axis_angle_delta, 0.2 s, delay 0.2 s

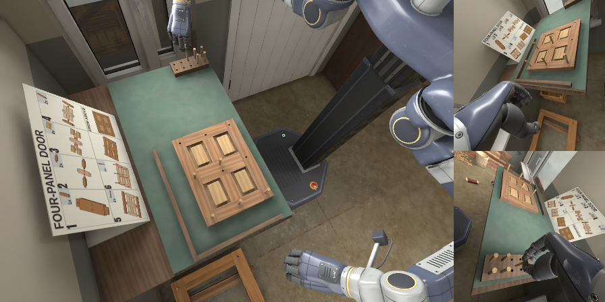R 441 -440 123, 0 0 -100, 51 86 0, 1, tips 15 38 125, 24 53 126, 6 54 125, -10 40 62, -21 40 56. L 434 383 143, 0 0 -100, -71 70 0, 45, tips 14 -17 125, 21 -78 126, 4 -77 126, -13 -78 122, -28 -80 109. Base. Camera 657 256 825, -23 -32 -92, -90 42 8

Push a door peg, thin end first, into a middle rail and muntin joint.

right position: 3.4 7.8 2.3; rotation: -0.03 0.04 -1.00 4.3; gripper: 0.0; thumb: 0.1 0.5 -0.1; index: -0.1 -0.4 -0.1; middle: 0.0 -0.2 -0.1; ring: 0.0 0.0 -0.1; little: 0.0 0.1 -0.1
left position: 0.0 0.0 0.0; gripper: 4.5; thumb: 0.0 0.0 0.0; index: 0.0 0.0 0.0; ring: 0.0 -0.1 0.0; little: 0.0 0.0 0.0
base: 0.0 0.0 0.0
